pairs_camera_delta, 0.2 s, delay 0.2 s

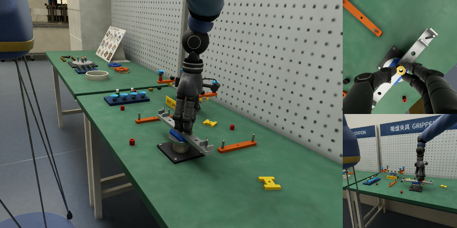R 51 38 811, -6 92 38, -42 32 -85, 12, tips 0 -18 176, 15 17 178, -15 15 177. Base. Camera 446, 6 -92 -38

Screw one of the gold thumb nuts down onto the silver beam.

position x=+2 y=+0 z=-1 rotation rx=-2.6 ry=+41.8 rz=+16.8 grip=-12 thumb thumb_x=+0 thumb_y=+17 thumb_z=-8 index index_x=+0 index_y=-15 index_z=-6 middle middle_x=+0 middle_y=-12 middle_z=-5 | base forward=+0 left=+0 turn_left=+0.0
